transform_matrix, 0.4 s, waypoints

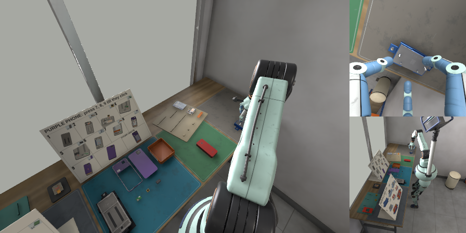R 212 -606 75, 0 -1 -100, -2 -100 1, 66, tips 0 -41 143, 36 21 143, -35 20 143. Base. Camera 27 155 768, 50 -47 -72, -69 -73 0
matrix: 1.000 -0.020 0.001 0.212 -0.020 -1.000 -0.012 -0.606 0.001 0.012 -1.000 0.075; gripper: 0.066; thumb: 0.000 -0.041 0.143; index: 0.036 0.021 0.143; middle: -0.035 0.020 0.143
base: 0.000 0.000 0.000

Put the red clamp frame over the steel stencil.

matrix: 0.994 0.106 0.003 0.239 0.106 -0.994 -0.013 -0.571 0.002 0.013 -1.000 0.087; gripper: 0.045; thumb: 0.000 -0.033 0.138; index: 0.026 0.015 0.135; middle: -0.026 0.015 0.135
